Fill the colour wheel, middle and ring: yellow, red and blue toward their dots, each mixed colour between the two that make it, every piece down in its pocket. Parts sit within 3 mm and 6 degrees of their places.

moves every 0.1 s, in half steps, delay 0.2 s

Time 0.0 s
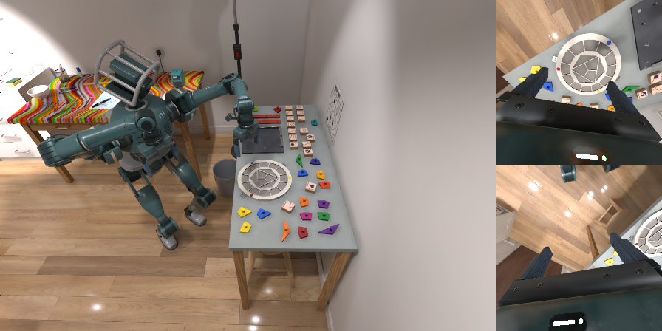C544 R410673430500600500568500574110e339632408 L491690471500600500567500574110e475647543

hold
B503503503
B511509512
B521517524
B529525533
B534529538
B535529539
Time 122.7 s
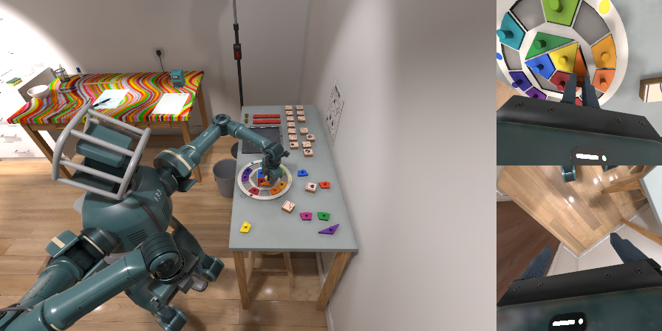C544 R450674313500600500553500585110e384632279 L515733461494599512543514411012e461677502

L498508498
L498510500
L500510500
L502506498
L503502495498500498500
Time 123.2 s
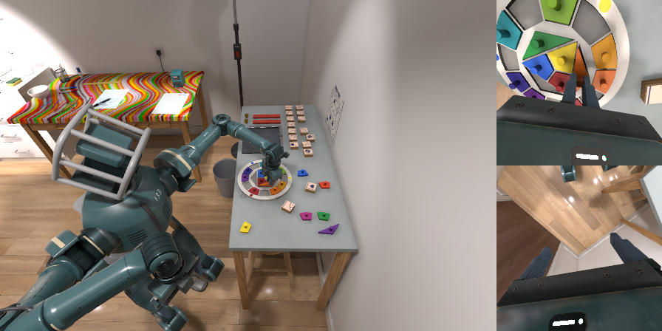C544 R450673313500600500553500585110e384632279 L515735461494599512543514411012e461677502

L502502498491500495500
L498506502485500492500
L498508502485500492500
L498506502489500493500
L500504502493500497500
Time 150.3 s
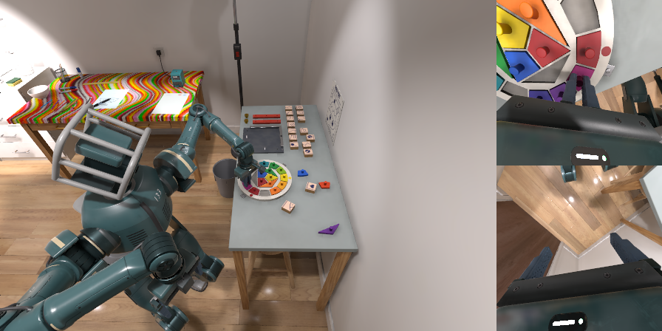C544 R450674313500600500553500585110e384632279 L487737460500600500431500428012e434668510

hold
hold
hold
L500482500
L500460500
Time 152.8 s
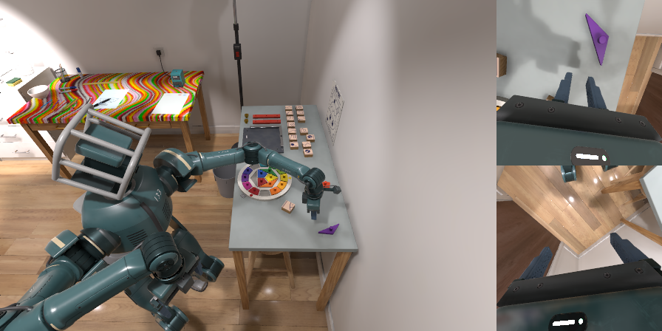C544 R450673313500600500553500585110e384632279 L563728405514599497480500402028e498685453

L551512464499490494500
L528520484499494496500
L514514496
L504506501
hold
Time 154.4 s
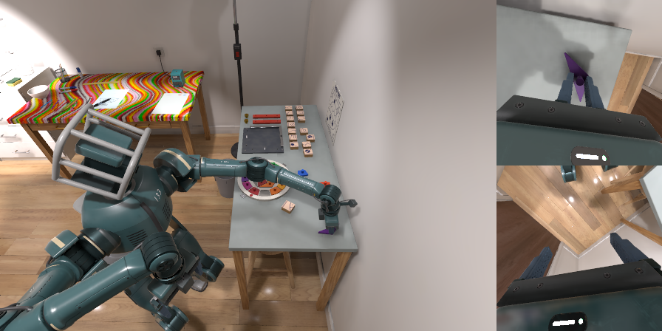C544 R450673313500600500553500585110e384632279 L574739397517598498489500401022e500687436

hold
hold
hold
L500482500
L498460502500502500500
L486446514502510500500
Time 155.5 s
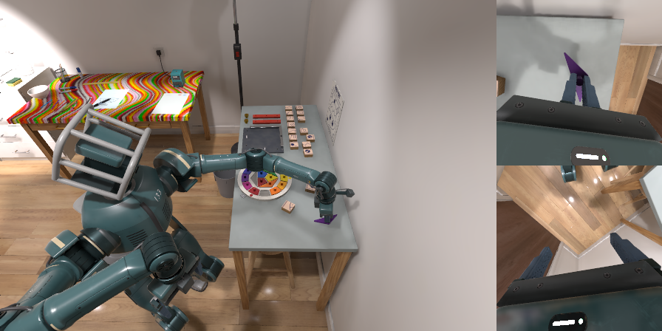C544 R450674313500600500553500585110e384632279 L568726404518598496472501404013e498683450

L422502574502558498500
L422502574502558498500
L422502574502556498500
L422500574504556497500
L422502574504558497500
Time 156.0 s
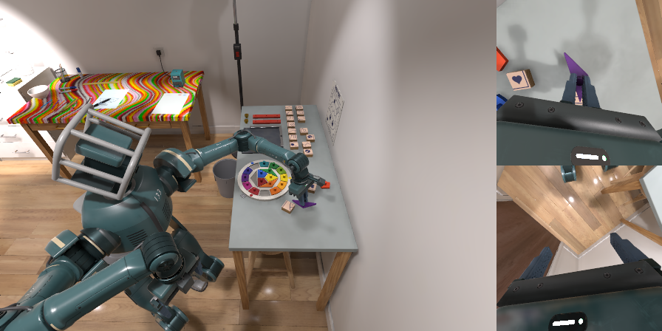C544 R450674313500600500553500585110e384632279 L545725426517598486424504436013e480682486

L422502574504558497500
L422500576504556497500
L422500576504556497500
L422502574506556497500e409472539
L424502574506556497500e410478531
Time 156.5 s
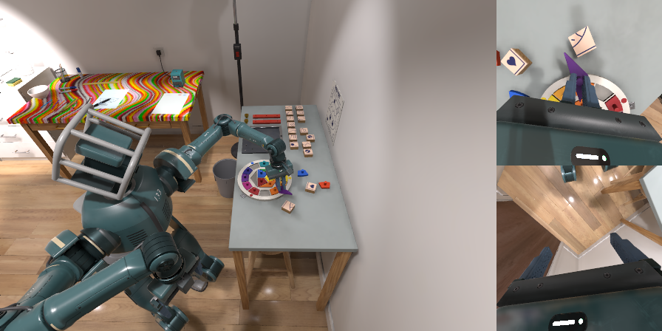C544 R450674313500600500553500585110e384632279 L523725447512598483402509485013e455673504

L422500576506558497500e405482526
L424502574506556497500e409484517
L434514564506548497500e424488509
L449528550506538499500e444490504
L472532528504522499500e468498503
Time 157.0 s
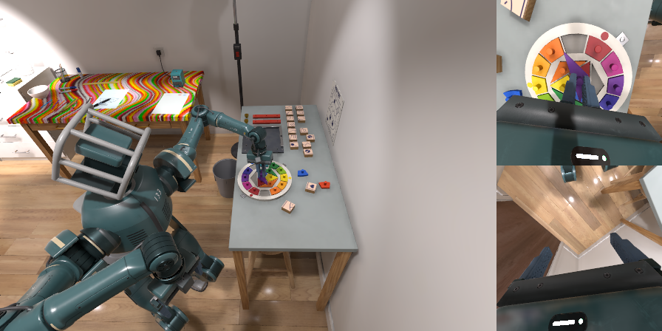C544 R450674313500600500553500585110e384632279 L501726467506598483408512537013e430668510

L491530509502508500500
L500518502
L502506500
hold
hold
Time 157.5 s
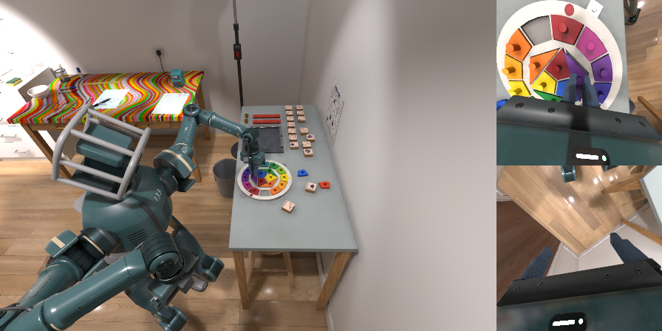C544 R450674313500600500553500585110e384632279 L496733472504599485414511550013e427668511

L500504500
L498508500
L498510500
L500508500
L498504500
L496502501
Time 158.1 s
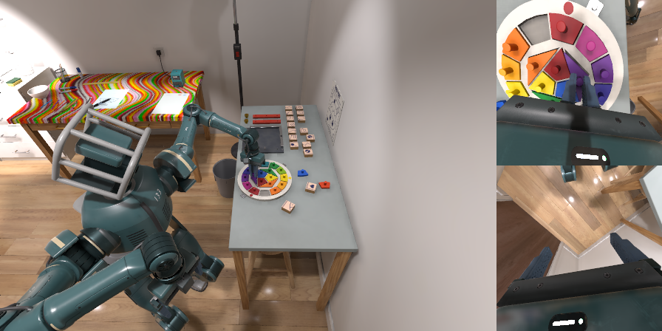C544 R450673313500600500553500585110e384632279 L496735472504599485414511550013e427668511

L498504500499500508500
L500506500500500516500
L504508499501500518500
L504508497500500514500
L502504500501500508500
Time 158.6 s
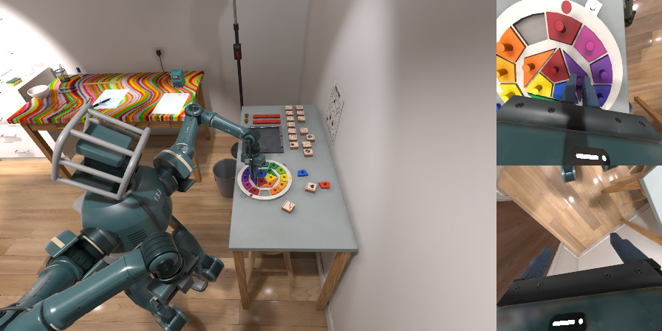C544 R450674313500600500553500585110e384632279 L496736472496599485413504550013e432668510

hold
hold
hold
L500500500500500500516
hold
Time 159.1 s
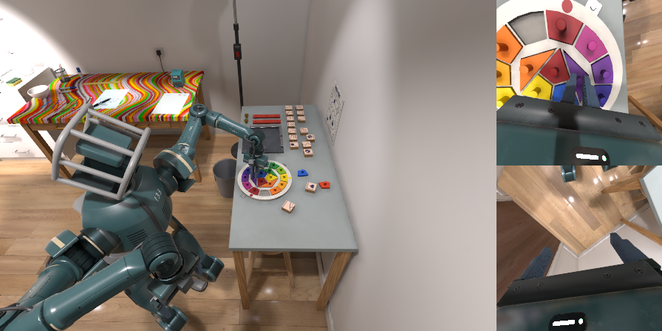C544 R450673313500600500553500585110e384632279 L496736472491598485413499550013e434668510

hold
hold
L500496500
L500476500
L502456500
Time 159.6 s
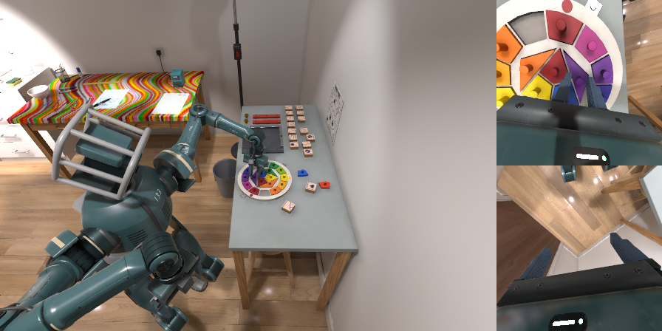C544 R450673313500600500553500585110e384632279 L496736472491598485413499550029e434668510

L516460502502500498500
L537476505502498498500
L568490508504498497500
L595498513508496497500
L603502514508496497500
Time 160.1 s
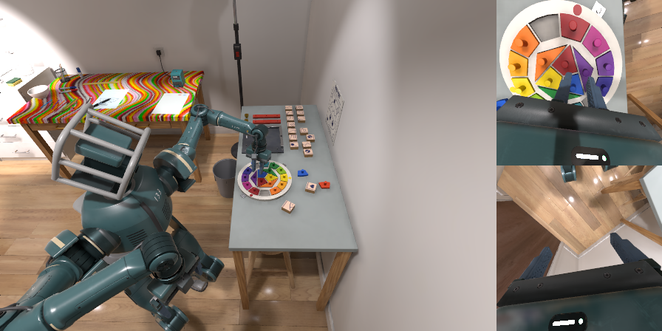C544 R450673313500600500553500585110e384632279 L505728473493599487413500549029e440669509

L605502513507496495500
L601500514509496495500
L603500514509496495500
L605500513507494495500
L603500514507494495500
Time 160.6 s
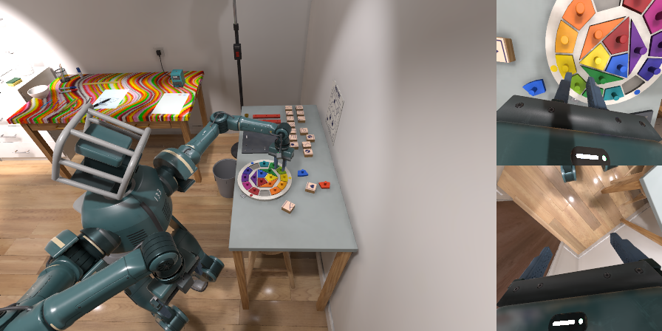C544 R450673313500600500553500585110e384632279 L533728477496600494411499545029e463676500

L597504512509496495500
L584510510509498495500
L555516506505498495500e544506455
L527522504e519502479
L511514505e507502493
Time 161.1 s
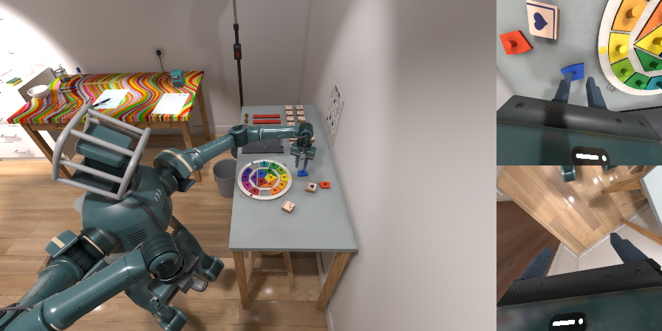C544 R450674313500600500553500585110e384632279 L556730479499600499409499542029e482682484

L502506502
hold
hold
L500514502
L501528504502500500494
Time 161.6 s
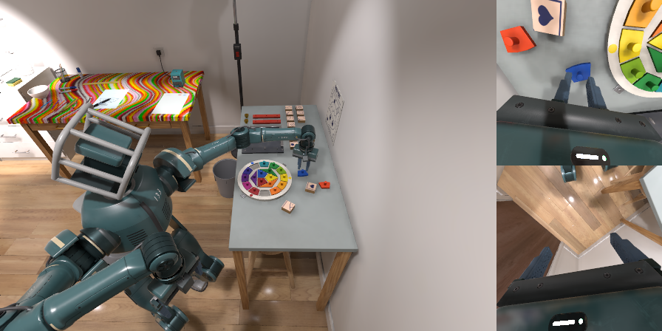C544 R450674313500600500553500585110e384632279 L557732480500600500409500542029e483683483

L501530504
L500524500500500500500
L498514500
hold
L500500500
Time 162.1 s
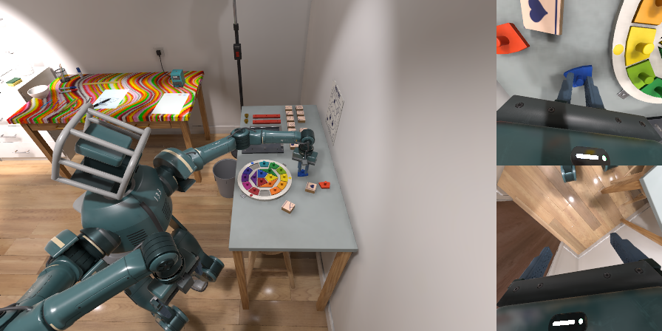C544 R450674313500600500553500585110e384632279 L557739481500600500409500542023e482684483

L502500500500500500478
hold
hold
hold
hold
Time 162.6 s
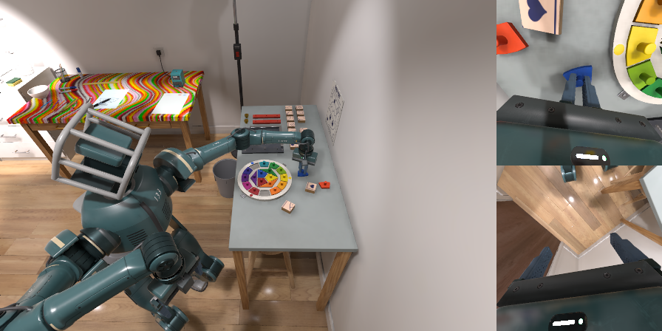C544 R450673313500600500553500585110e384632279 L557739481500600500409500542013e482684483

hold
L500480500
L498460500500498500500
L490446501500486500500
L484442502500474500500
L477460505500460498500
L471484506500450498500
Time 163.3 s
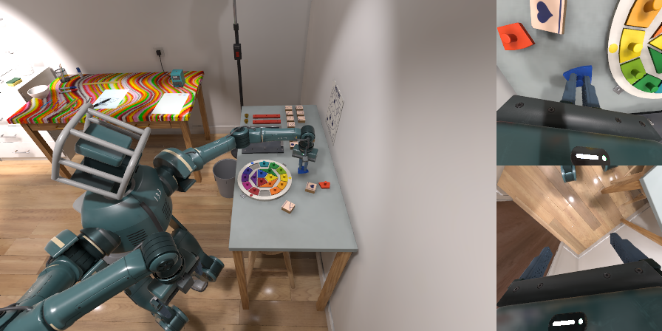C544 R450674313500600500553500585110e384632279 L556730481500600500406500535013e481682485

L467498509498444498500
L467500507498442498500
L467500507498444500500
L467500507498444500500
L467500507498442498500
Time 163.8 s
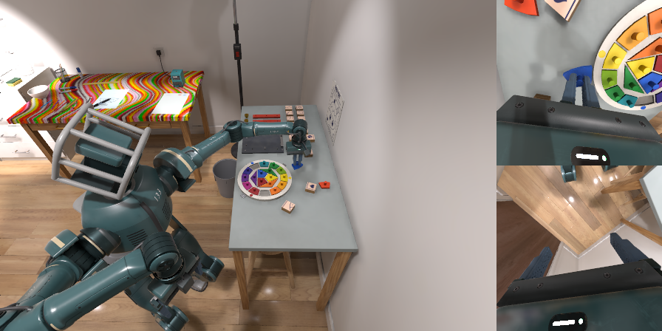C544 R450673313500600500553500585110e384632279 L548726482502600500400502491013e474680492

L467500507498444498500
L467500507496444499500
L469500507496444499500
L467502507498442500500e469494521
L467500507498442498500
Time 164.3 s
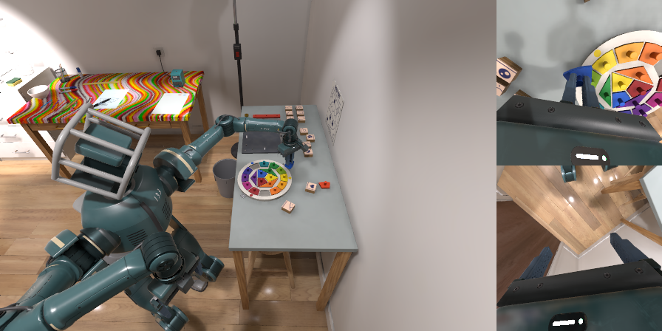C544 R450674313500600500553500585110e384632279 L538726484504600500423503437013e462675501

L467498507496444499500
L467500509496444501500
L469502507496444501500
L467500507496444499500
L467500507496444499500
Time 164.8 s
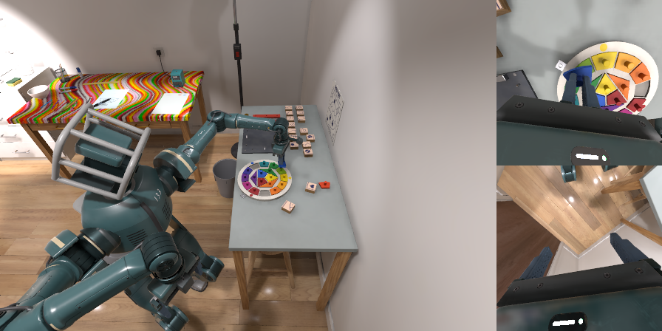C544 R450673313500600500553500585110e384632279 L529726486506600500467501406013e453672505

L467500507496444499500
L469500507496444499500e463498511
L469500507496444501500
L469500507494444501500
L467500507494444499500
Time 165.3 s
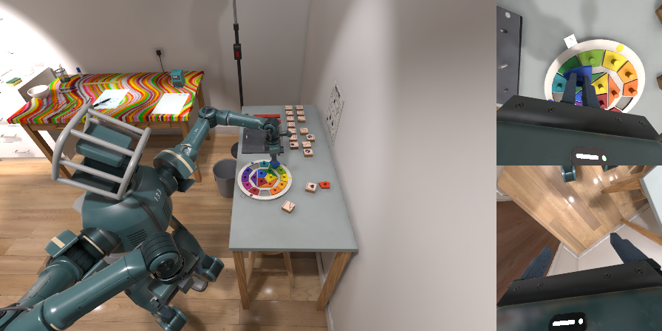C544 R450673313500600500553500585110e384632279 L520726488508600499521498402013e443670508

L467500507496444499500
L467500507496444501500
L467500507494444499500
L467500509494444499500e464494503
L469500507494444499500e464498503
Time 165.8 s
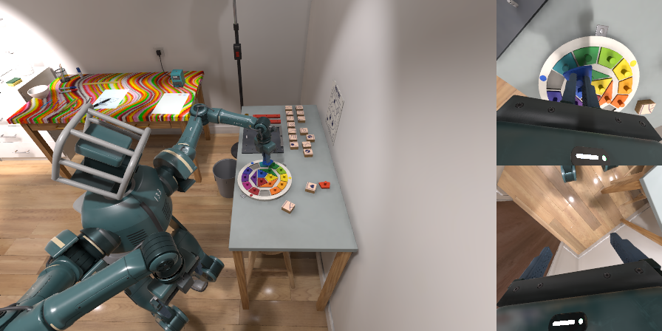C544 R450674313500600500553500585110e384632279 L511726490509600499568493427013e432666510

L469500507494444499500e466494501
L467500507494444499500e465490499
L467502507492446501500e464492499
L471512506492450501500e469494498
L477526505496460499500e474500500
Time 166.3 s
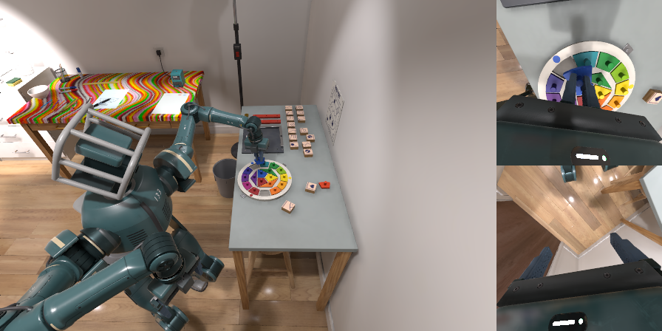C544 R450674313500600500553500585110e384632279 L502726492512599499594489468013e424665510

L488532504498476498500
L496528501
L500518500
hold
hold
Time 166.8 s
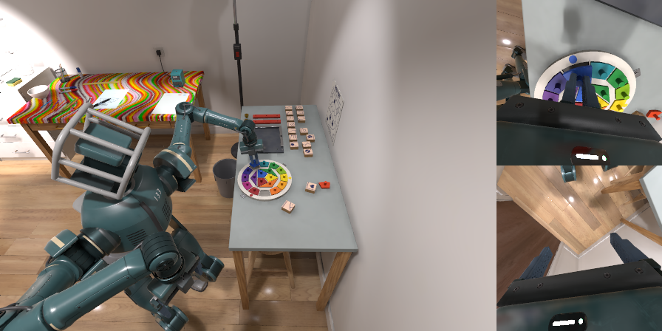C544 R450674313500600500553500585110e384631279 L497733493513599499599487499013e419665510

hold
L500502500
L500506500
L500508500
L500508500
L496506501
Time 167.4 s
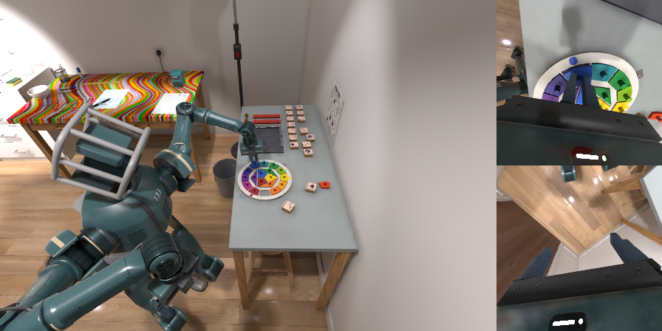C544 R450674313500600500553500585110e384631279 L497734493512599499599488498013e419665510

L494502501500500502500
L498504500501500508500
L502508498502500516500
L504508499502500516500
L502508500500500512500
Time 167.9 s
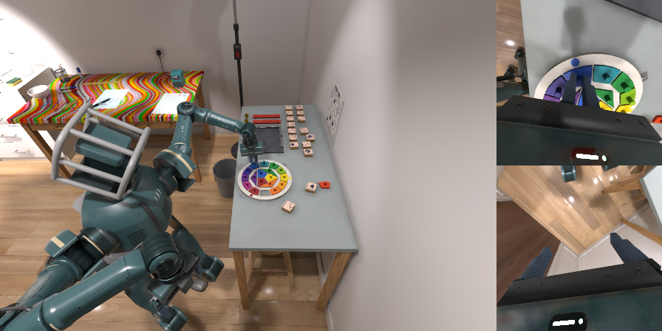C544 R450673313500600500553500585110e384631279 L497736493506600500600494498013e423664510

L500506500499500508500
L500502500
hold
L500502500
L500502500500500500516
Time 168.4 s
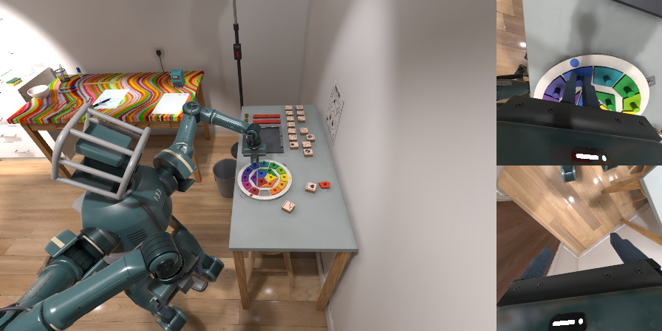C544 R450674313500600500553500585110e384631279 L497737493500600500600500498013e427664510

hold
hold
hold
L500496500
L500476500
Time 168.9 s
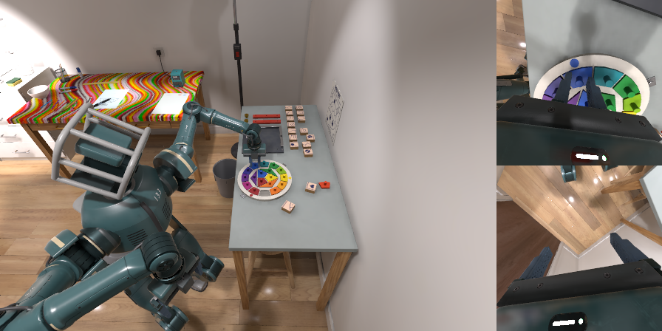C544 R450673313500600500553500585110e384631279 L497737493500600500600500498029e427664510

L502456500
L515458494502504500500
L536472487504508499500e534510499
L567488474508514499500e568522496
L592496465512518498500
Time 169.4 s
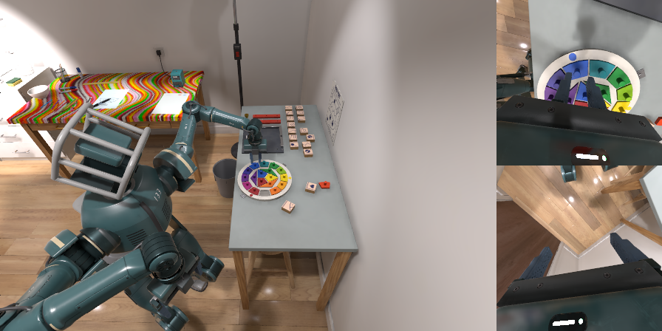C544 R450674313500600500553500585110e384632279 L501728491500600501600500495029e429664510

L601500459512522498500
L601502457512522498500
L601500459514522496500
L602500461514522496500
L603500459512522496500
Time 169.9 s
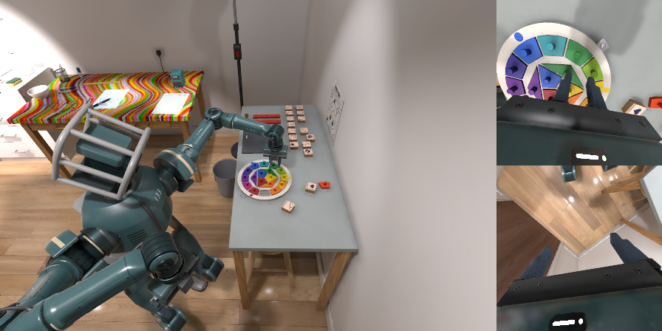C544 R450673313500600500553500585110e384632279 L525728482502599511597500478029e452671505

L603500459511522494500
L604500461513520492500
L604498461513520492500
L605498459511522492500e572514413
L604498461511522492500
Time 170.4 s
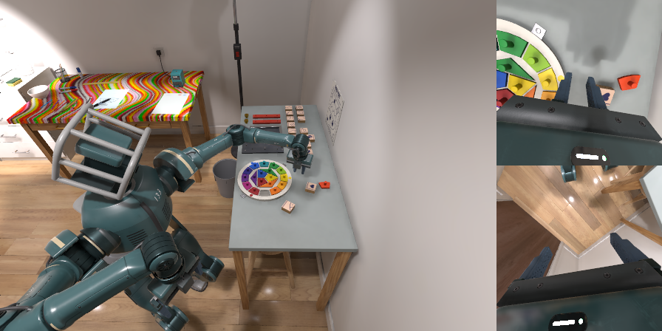C544 R450673313500600500553500585110e384632279 L554728470509597521591500458029e477683489

L600498463511522492500
L588504467511520492500
L560510479507512493500
L531516492505506493500
L514512500
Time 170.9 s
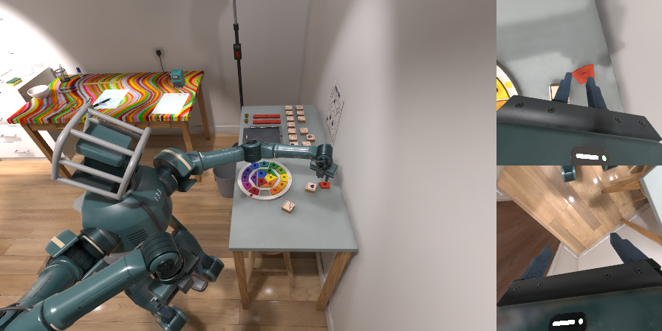C544 R450674313500600500553500585110e384632279 L580730459518595527581501442029e496684458

hold
hold
hold
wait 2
L500516502
L499530506500500500494
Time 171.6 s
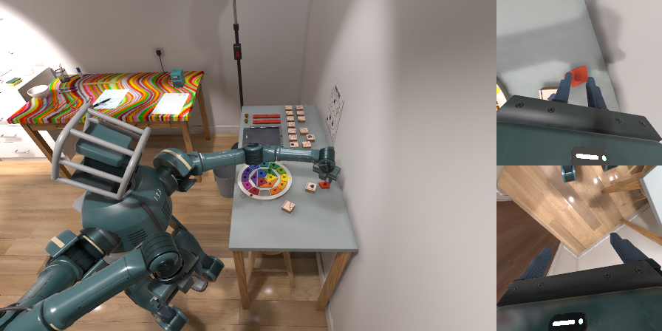C544 R450673313500600500553500585110e384632279 L582731459521594528580500441029e497685457

L499532504
L500524502
L500514500
hold
hold
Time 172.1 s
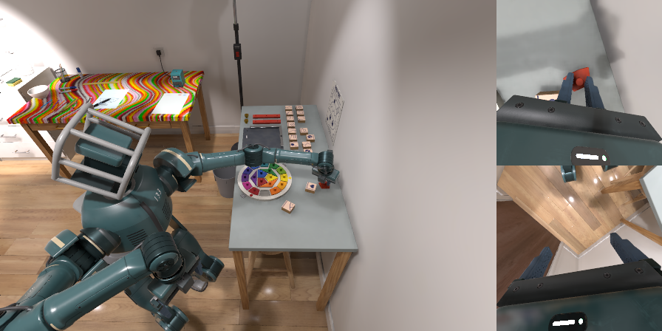C544 R450673313500600500553500585110e384632279 L582737460521594528580500441023e496687457

L500500500500500500478
hold
hold
hold
hold
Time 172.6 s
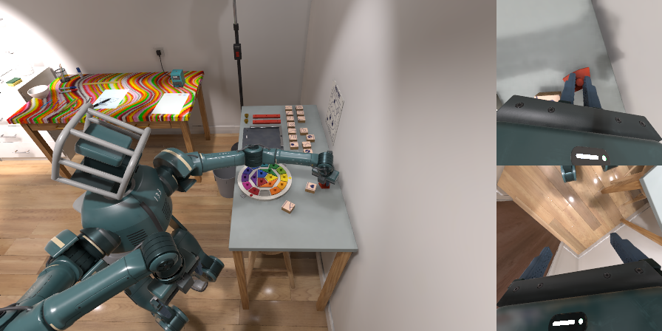C544 R450673313500600500553500585110e384632279 L582738460521594528580500441013e496687457

hold
L500480500
L500460498500502500500
L490444497500514500500
L479440497500528500500
L467460497500540500500
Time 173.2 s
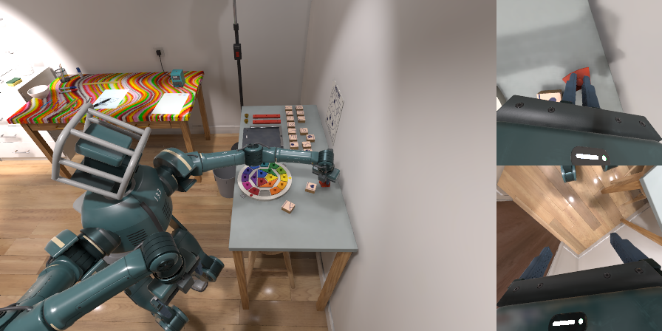C544 R450674313500600500553500585110e384632279 L581732460521594527579500439012e496685460

L457484494500552500500
L454498492502556500500
L454500490502558498500
L454502490502558500500
L454502492500558500500
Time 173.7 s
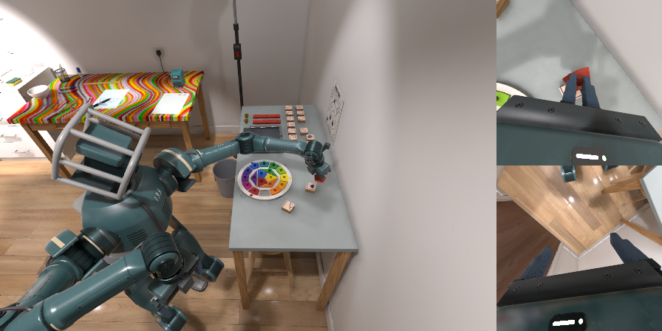C544 R450673313500600500553500585110e384632279 L571725458532593517545501411012e484684481

L454502490500558500500
L454500490502556500500
L454500492502556500500
L454500492502558500500
L454500492504558499500
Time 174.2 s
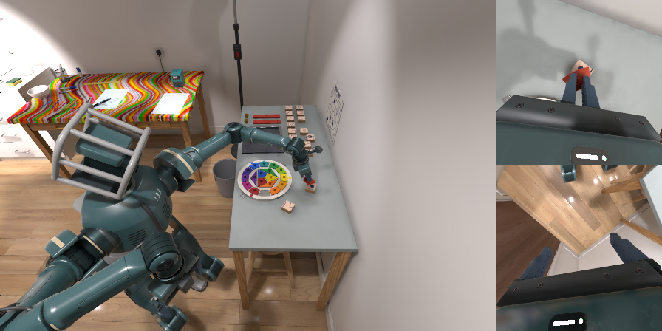C544 R450674313500600500553500585110e384632279 L558725455537593499491502400012e472680494

L452500491504558499500
L452500491504556499500
L454500492504556499500
L454500492504558501500
L454500492504558501500e478496513
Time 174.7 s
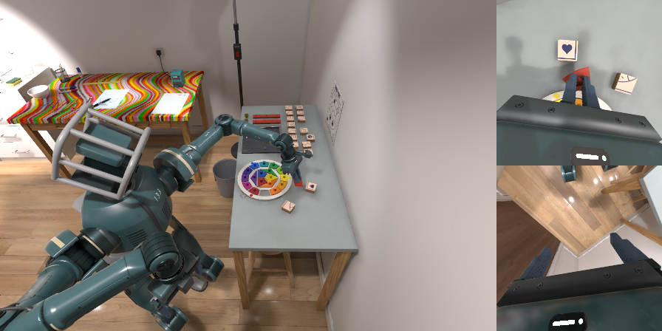C544 R450673313500600500553500585110e384632279 L545725453533593483440506420012e462675501

L452502493504558501500e479500511
L454500490504558499500
L454500490504558501500
L454500492506556501500
L452500493506558501500
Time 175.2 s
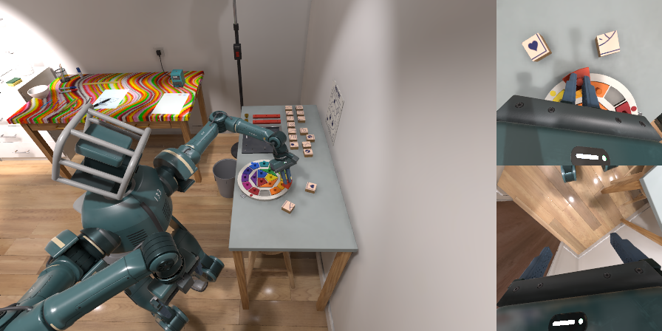C544 R450673313500600500553500585110e384632279 L532725451519594472407508464012e457673504

L452500493504558501500
L452500493506558501500
L454500492506556501500
L454500492506558501500
L455502494506556501500
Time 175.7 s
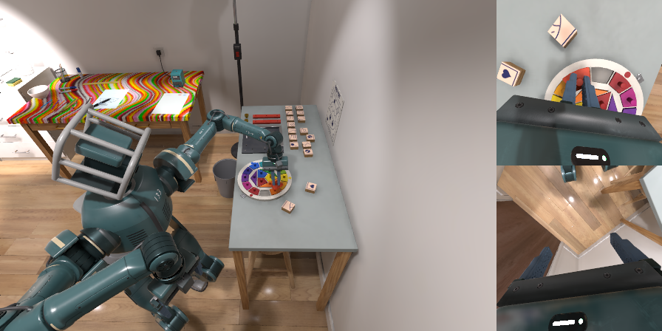C544 R450673313500600500553500585110e384632279 L520725449503596471401508514012e455672504

L459514494506550501500
L467526495504540501500
L481532497502522502500
L494530499
L500518500
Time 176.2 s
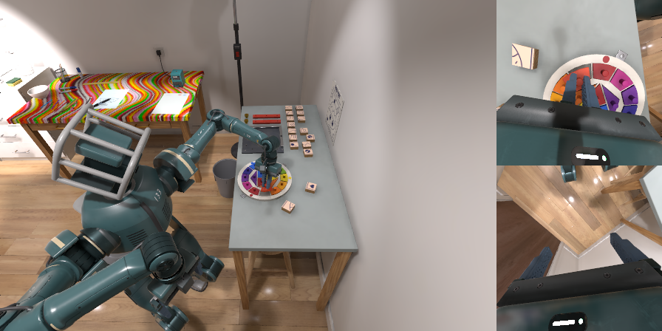C544 R450673313500600500553500585110e384632279 L509728447489597478419505559012e455672504

L500506500500500500500
hold
hold
L500502500
L500506500
L500510500
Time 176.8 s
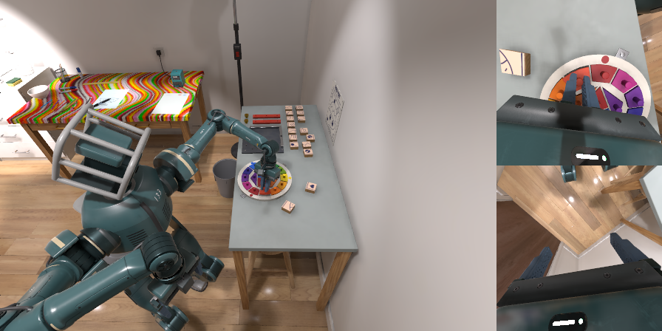C544 R450673313500600500553500585110e384632279 L508732447488597479421504562012e455672504

L500510500
L498506498
L496502499
L498504500495500507500
L502506500492500513500
